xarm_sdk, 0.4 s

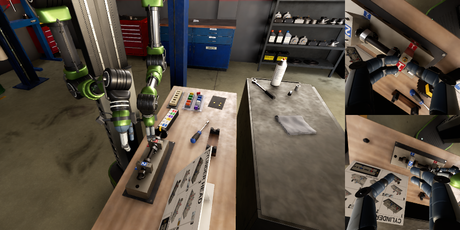R 448 -221 1109, 0 0 -100, -82 57 0, 35, tips 0 -27 146, 12 25 147, -12 25 147. L 340 -51 928, 23 -15 -96, -80 53 -27, 14, tips 0 16 130, 12 -15 131, -12 -15 131. Base. Camera 907 -402 1599, -59 52 -62, 68 73 -2
right.set_servo_cartesian([447.6, -221.2, 1109.4, 179.9, 0.1, -124.9])
right.set_gripper_position(233)
right.move_thumb(0.0, -26.6, 145.6)
right.move_index(11.5, 25.1, 146.7)
right.move_middle(-11.5, 25.0, 146.7)
left.set_servo_cartesian([340.3, -51.4, 928.5, -164.1, 0.0, -123.2])
left.set_gripper_position(94)
left.move_thumb(0.0, 16.0, 129.7)
left.move_index(11.5, -15.3, 131.0)
left.move_middle(-11.5, -14.7, 130.5)
base.move(0.0, 0.0, 0.0)

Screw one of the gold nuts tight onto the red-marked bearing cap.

right.set_servo_cartesian([447.5, -221.0, 1109.5, 179.9, 0.1, -125.0])
right.set_gripper_position(234)
right.move_thumb(0.0, -27.1, 145.8)
right.move_index(11.5, 25.2, 146.6)
right.move_middle(-11.5, 25.1, 146.6)
left.set_servo_cartesian([333.5, -48.3, 929.1, -164.3, -0.1, -66.2])
left.set_gripper_position(91)
left.move_thumb(0.0, 15.9, 129.8)
left.move_index(11.5, -15.7, 131.2)
left.move_middle(-11.5, -14.1, 129.8)
base.move(0.0, -0.1, 0.0)
